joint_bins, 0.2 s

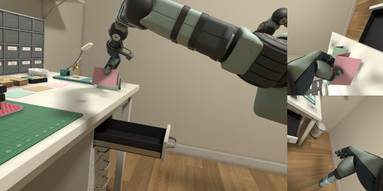R joints 165 55 45 125 68 -10 -26, 439 -271 929, 0 0 -100, 100 0 0, 81, tips 13 -10 103, 18 89 104, 3 90 105, -11 90 102. L joints 115 45 67 74 47 -8 -111, 659 298 840, 31 29 -91, -68 74 1, 11, tips 13 -26 104, 18 -52 105, 3 -48 105, -11 -45 103. Torso joints 531. Camera -183 707 954, 79 -57 -21, -56 -82 12

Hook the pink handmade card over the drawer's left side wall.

128 128 128 128 128 128 128 255 128 128 128 128 128 128 128 128 128 128 128 128 137 141 131 178 136 151 154 0 128 128 128 128 128 128 128 128 128 128 128 128 128
